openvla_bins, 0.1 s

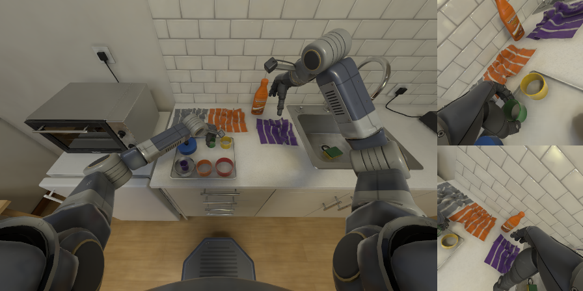R 215 -162 548, 0 62 78, 0 -78 62, 96, tips 15 -12 123, 21 106 124, 4 106 125, -13 107 122, -28 104 102. L -40 -27 774, 0 62 78, -34 74 -58, 43, tips 15 -17 124, 24 -75 125, 7 -75 125, -10 -40 61, -21 -40 55. Base. Head 0 52. Camera 1540, 0 -62 -79

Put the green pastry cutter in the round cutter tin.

128 128 128 128 128 128 255 128 128 128 128 128 128 128 128 128 128 128 128 128 128 128 128 128 128 128 128 128 75 128 128 128 128 128 128 128 128 128 128 128 128 128 128 128 128 128 128 128 128
